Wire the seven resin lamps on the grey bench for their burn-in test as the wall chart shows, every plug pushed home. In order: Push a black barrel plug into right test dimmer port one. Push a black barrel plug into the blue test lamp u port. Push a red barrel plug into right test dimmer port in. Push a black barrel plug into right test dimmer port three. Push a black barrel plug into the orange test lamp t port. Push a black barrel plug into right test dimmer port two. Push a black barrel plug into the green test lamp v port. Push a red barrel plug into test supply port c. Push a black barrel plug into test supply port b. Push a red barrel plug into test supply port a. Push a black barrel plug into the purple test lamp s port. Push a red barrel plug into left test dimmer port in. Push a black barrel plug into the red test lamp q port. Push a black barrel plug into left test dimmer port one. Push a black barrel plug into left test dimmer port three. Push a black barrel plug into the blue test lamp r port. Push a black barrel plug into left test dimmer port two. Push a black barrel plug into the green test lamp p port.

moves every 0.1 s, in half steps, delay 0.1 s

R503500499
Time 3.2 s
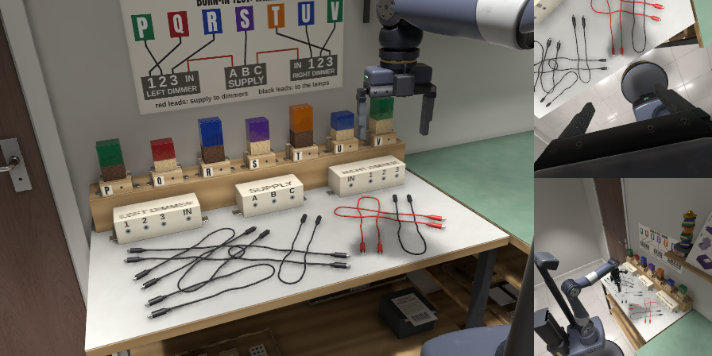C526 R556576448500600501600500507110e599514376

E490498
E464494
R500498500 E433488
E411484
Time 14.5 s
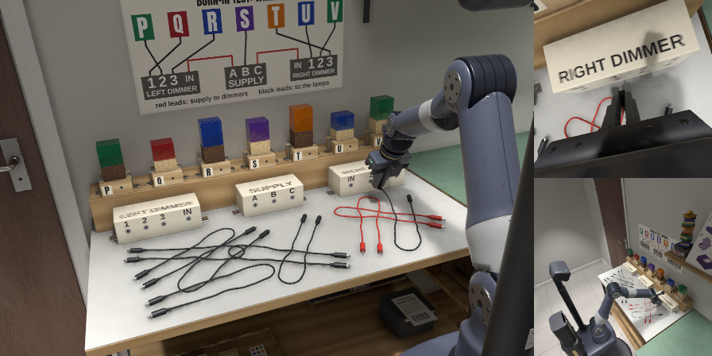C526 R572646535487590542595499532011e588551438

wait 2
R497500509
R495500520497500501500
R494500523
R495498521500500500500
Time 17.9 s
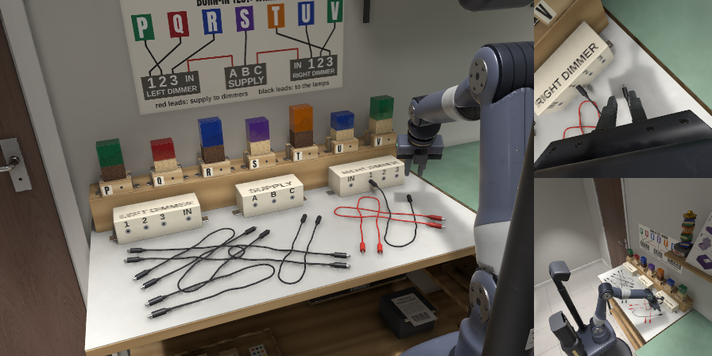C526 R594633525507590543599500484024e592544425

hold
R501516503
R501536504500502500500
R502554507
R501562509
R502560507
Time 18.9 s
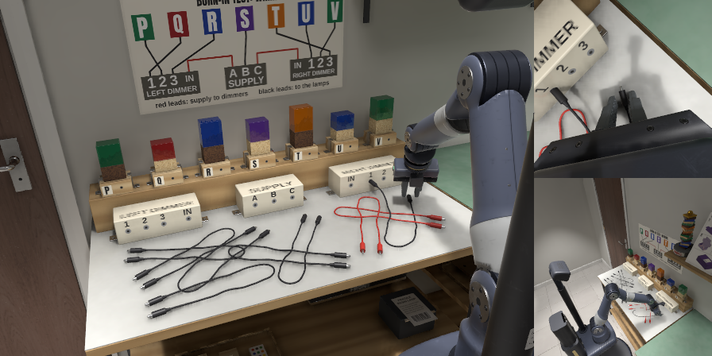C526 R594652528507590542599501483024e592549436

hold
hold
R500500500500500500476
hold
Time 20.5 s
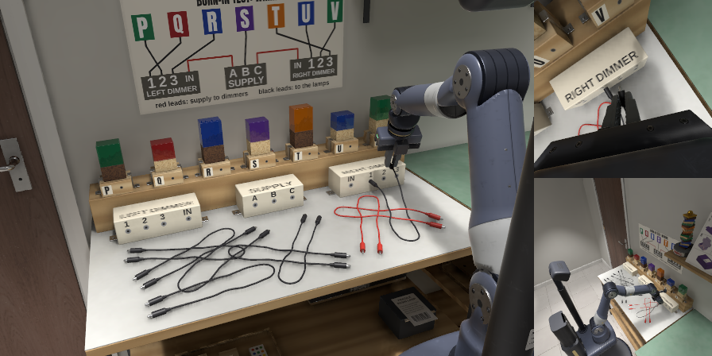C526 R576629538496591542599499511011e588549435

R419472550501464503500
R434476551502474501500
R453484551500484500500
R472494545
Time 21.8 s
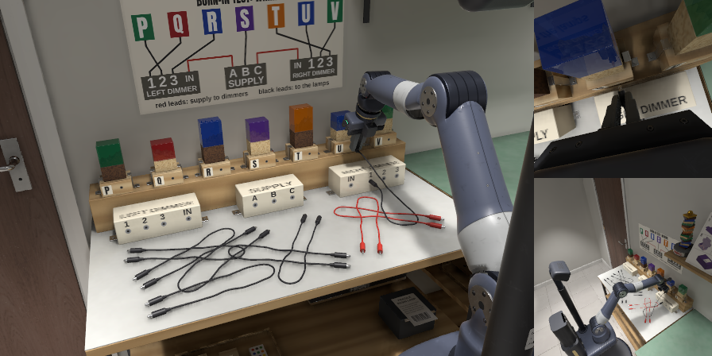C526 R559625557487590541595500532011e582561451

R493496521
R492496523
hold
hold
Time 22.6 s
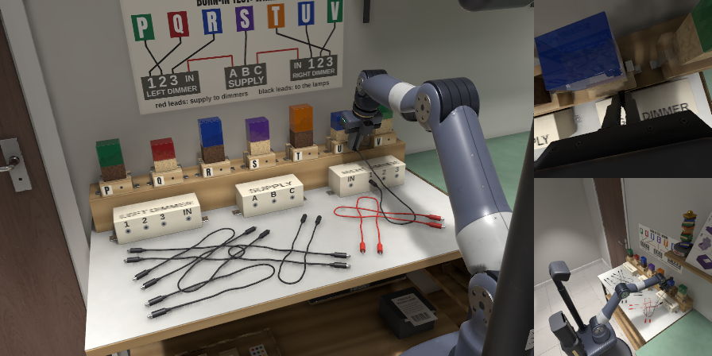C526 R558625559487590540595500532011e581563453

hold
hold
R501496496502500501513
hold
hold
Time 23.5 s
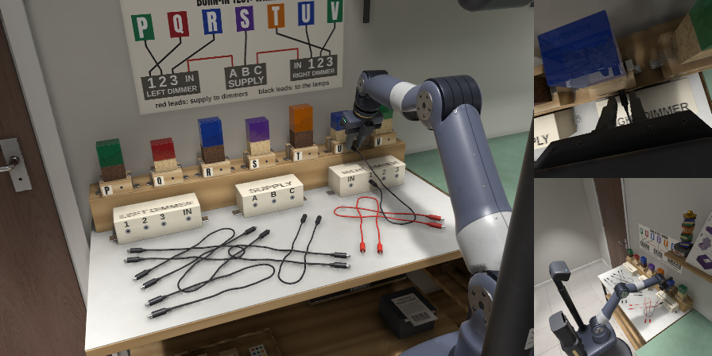C526 R558623558487590541595500532024e582561451

R522474455500532500500
R530488445500548500500
R537498437499560502500
R540502433499568502500
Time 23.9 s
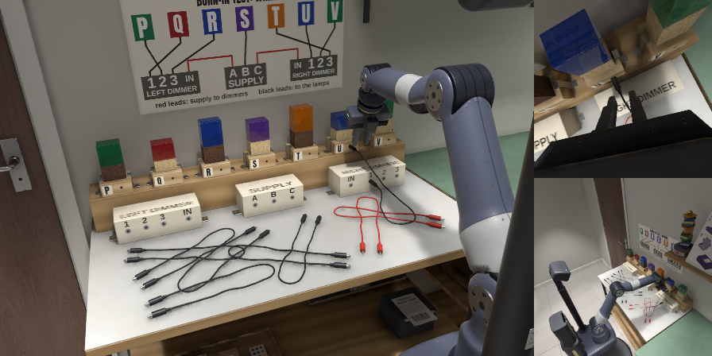C526 R563619548498590543600500505024e583552440

R542502434498572499500
R543502437498572499500
R546500440498572499500
R546498440498572499500
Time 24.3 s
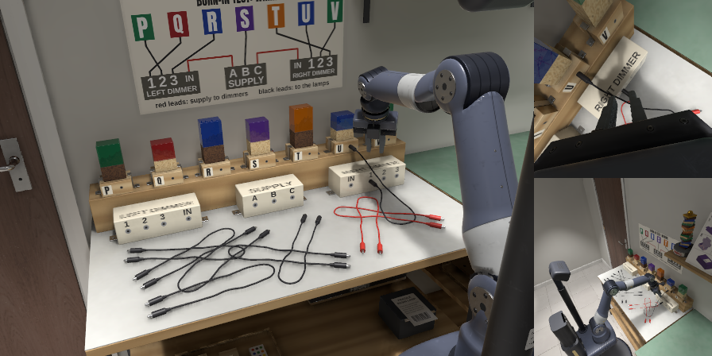C526 R572620534519590538589501454024e582548432

R546500440500572500500
R546502442500572500500
R546504442498572499500
R546508442498572499500
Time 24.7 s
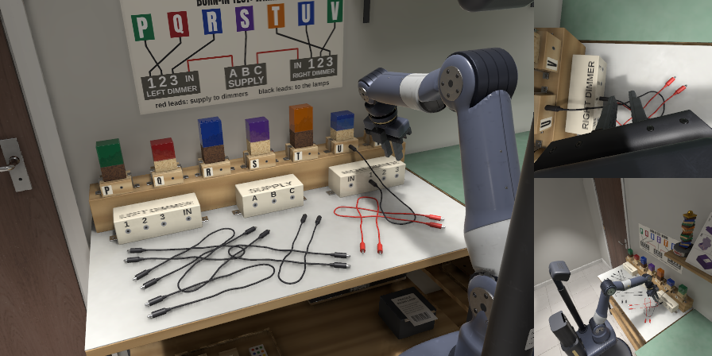C526 R582620522536591523552501414024e583546430

R547510442500570500500
R549514443500570500500
R549518445500568500500
R542520453500560500500
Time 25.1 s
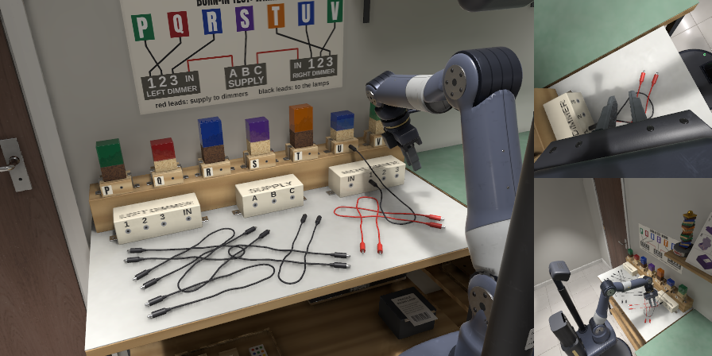C526 R593623509542591502501501400024e586546430

R537518460500550500500
R529514470497538501500
R519508481498526499500
R510504489500514500500
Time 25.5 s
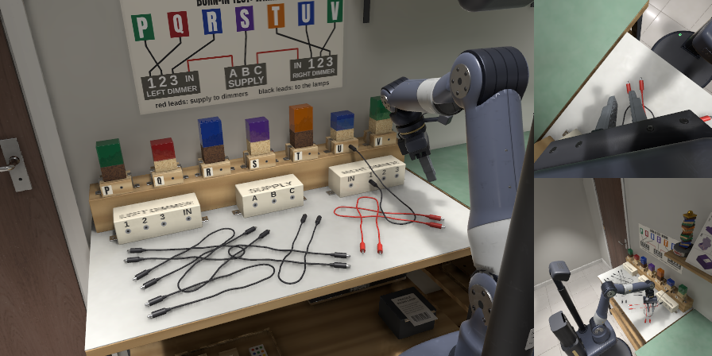C526 R600627502540591487467501406024e588547431

hold
R501500498
R500500500500500500500
hold
R503510499
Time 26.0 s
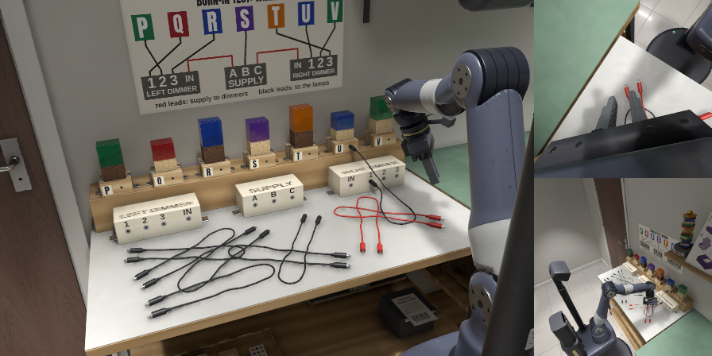C526 R600627501539591485464501407024e588547431

R506532496
R506556494500502500500
R509574493
R508578494500502500500
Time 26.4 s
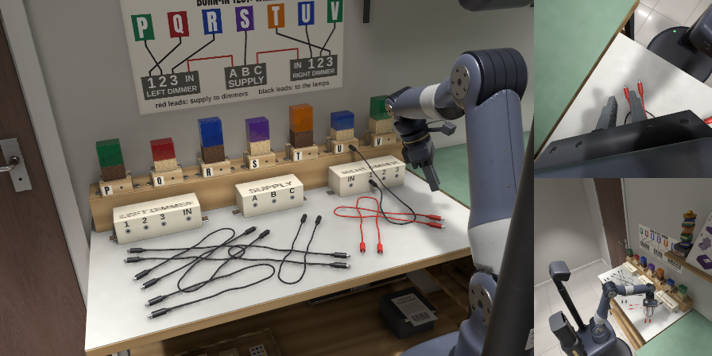C526 R601636500539591485463501407024e588548434

R508576494500502500500
R506562496
R503546497
R501528498500500500476
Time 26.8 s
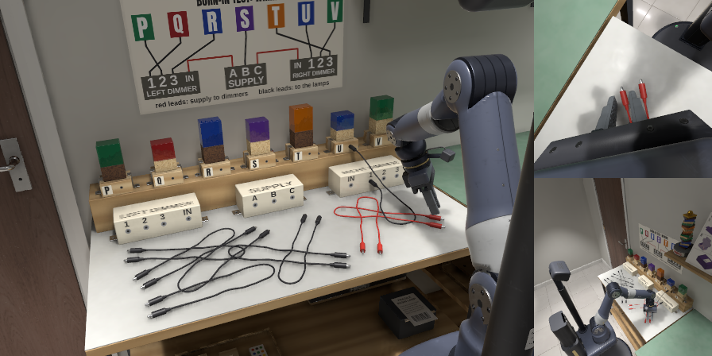C526 R603651500539591484462501408024e588552440

hold
hold
hold
hold
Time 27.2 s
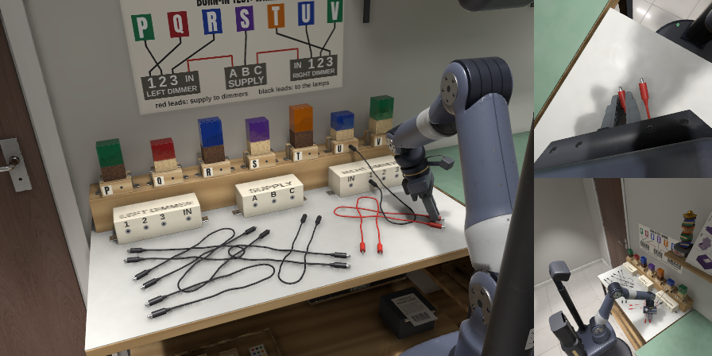C526 R603654499539591484462500408011e588552441

hold
R501486498
R500464500502498501500
R490444503502488501500
R479432505500472500500
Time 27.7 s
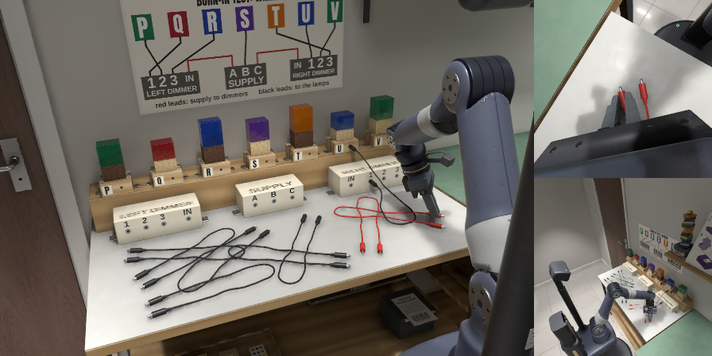C526 R602649500539591486464501407011e588550437

R467426510498456499500
R455422514500442500500
R452432517500436500500
R453446520500434500500
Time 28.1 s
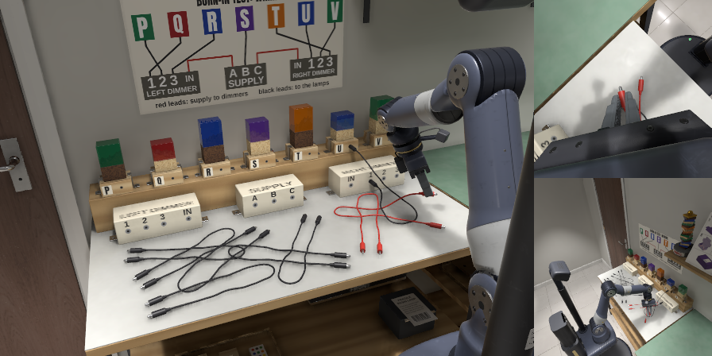C526 R594633502542591500499501400011e585545426

R455462520500434500500
R457478521500434500500
R457486521500432500500
R459494522500432500500
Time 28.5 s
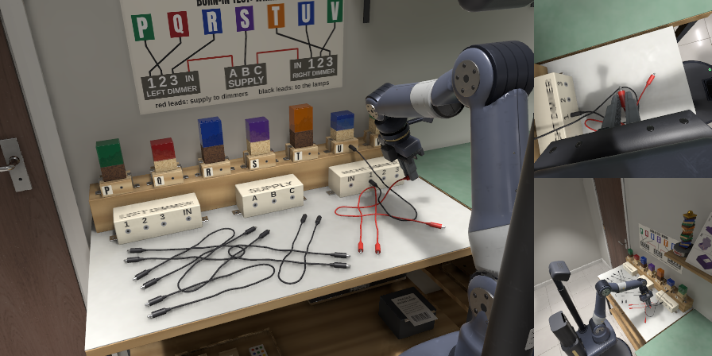C526 R584626507537590521548500412011e585542419

R459498522499434502500
R457500521499434502500
R457504521502432501500
R459510522502434501500
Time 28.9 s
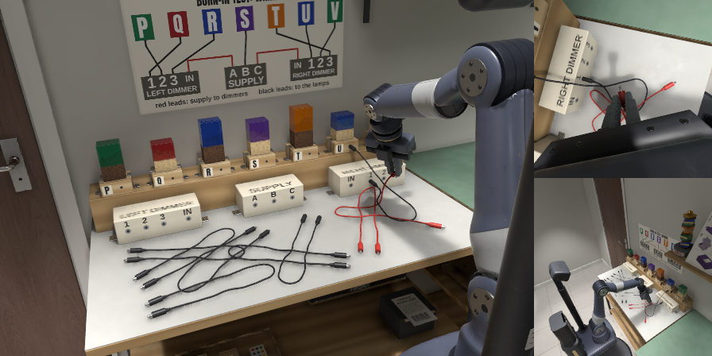C526 R575625512523591536584500446011e585541416

R460518524499434502500
R459530526499434502500
R460542529500432500500
R462550531502434501500
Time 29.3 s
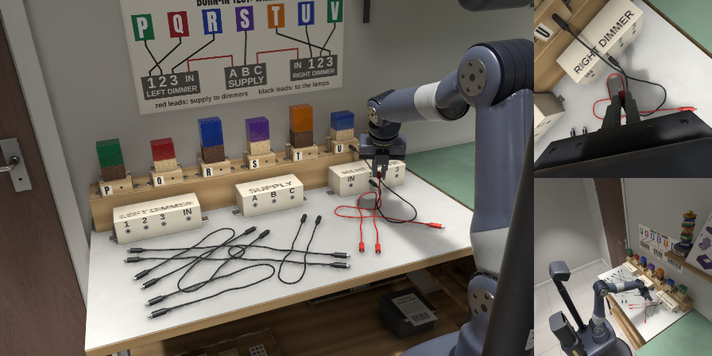C526 R565631517503590542600500493011e585542420

R464556536502442501500
R470554543500460500500
R477548543500478500500
R486532535500490500500
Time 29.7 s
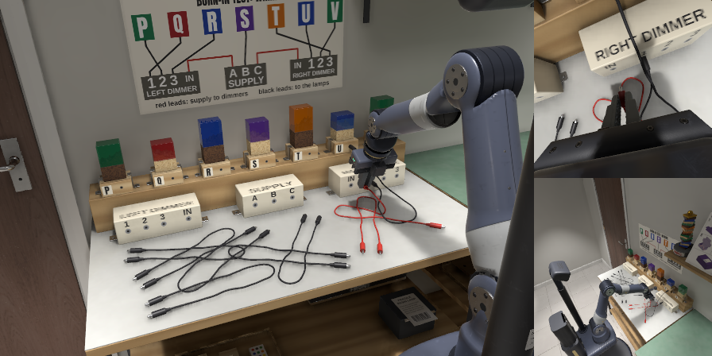C526 R558642526488590541596500530011e583548433

R493516521
R499506508
hold
hold
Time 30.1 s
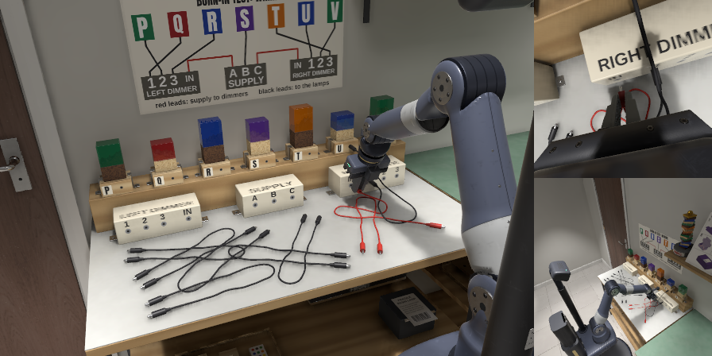C526 R557646530487590541595500532011e582550436

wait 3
R497498508502500501500
R494498517
R493498521
R493498521
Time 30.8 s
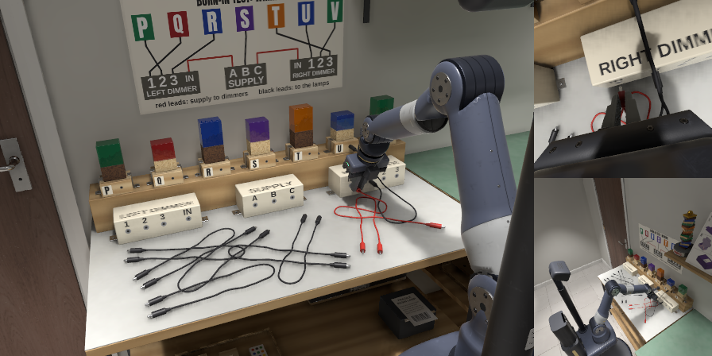C526 R556646533486590541595500532011e581551438

R495498521
R495498521
R495498520504502501500
hold
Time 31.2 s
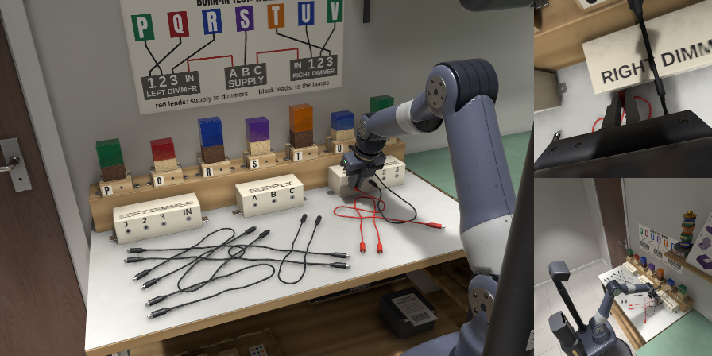C526 R555646535487591539595500532011e581553440

R500498506
R502498494
R503496492
hold
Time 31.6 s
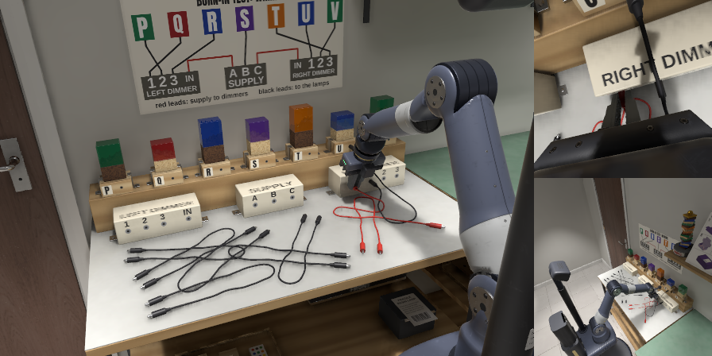C526 R555646535486590542595500531011e581552440

hold
R504496495500500500513
hold
hold
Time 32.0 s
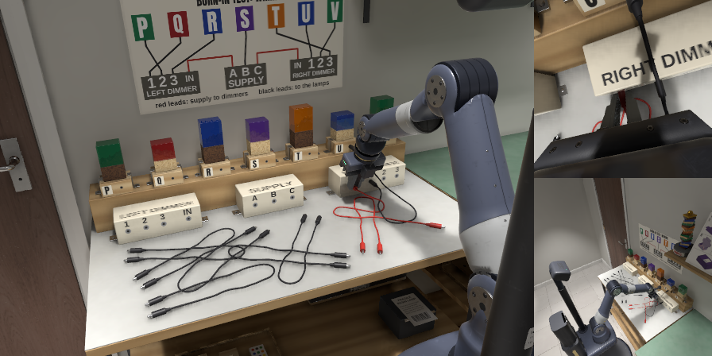C526 R555646535487590542595500531022e581552439

hold
R502490494
R504470489
R509450474
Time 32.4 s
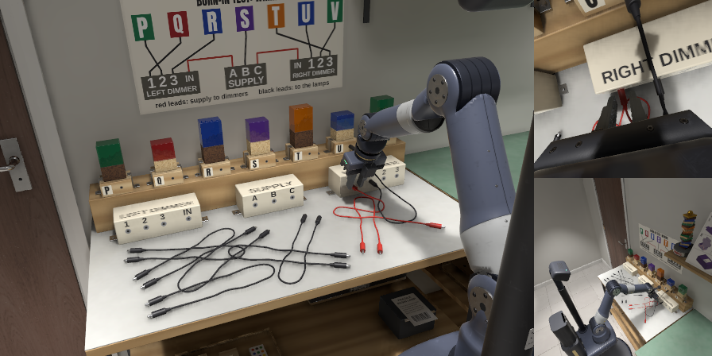C526 R555643534487590542595500531024e582551437

R515438457
R515436439500498500500
R505440424
R487454415500496500500
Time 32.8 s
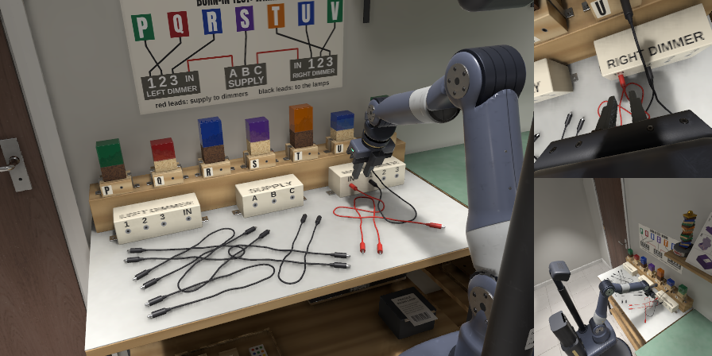C526 R557630521486590542595500532024e585543422

R467470412500494500500
R452484413498494499500
R445490413498492499500
R443494413499492502500
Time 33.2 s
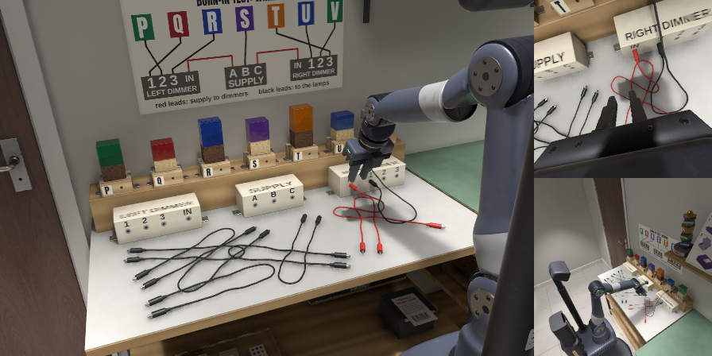C526 R548626503485590541593499537024e587539408

R444498411499492502500
R444504411498492499500
R445512415498492499500
R445520415499492502500
